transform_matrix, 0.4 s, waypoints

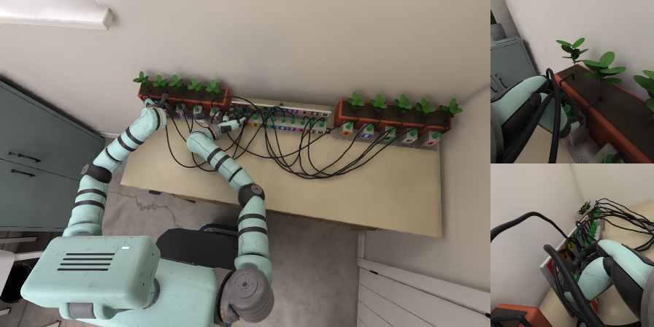R 668 -69 75, 93 -11 -34, -9 -99 7, 9, tips 14 24 90, 15 55 92, 5 36 62. L 668 250 78, 58 -15 -80, -24 -97 1, 0, tips 17 -33 90, 16 -41 90, 5 -39 51. Base. Camera 229 -266 940, 25 15 -96, 17 -98 -10
right matrix: 0.345 -0.093 0.934 0.668 0.038 -0.993 -0.113 -0.069 0.938 0.075 -0.339 0.075; gripper: 0.009; thumb: 0.014 0.024 0.090; index: 0.015 0.055 0.092; middle: 0.005 0.036 0.062
left matrix: 0.777 -0.235 0.583 0.668 -0.181 -0.972 -0.150 0.250 0.602 0.011 -0.798 0.078; gripper: 0.000; thumb: 0.017 -0.033 0.090; index: 0.016 -0.041 0.090; middle: 0.005 -0.039 0.051
base: 0.000 0.000 0.000

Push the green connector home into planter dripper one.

right matrix: 0.346 -0.093 0.934 0.668 0.039 -0.993 -0.113 -0.068 0.938 0.075 -0.340 0.074; index: 0.014 0.056 0.092
left matrix: 0.778 -0.234 0.583 0.673 -0.181 -0.972 -0.149 0.250 0.602 0.011 -0.798 0.075; thumb: 0.017 -0.047 0.082; index: 0.018 -0.031 0.083; middle: 0.005 -0.038 0.052
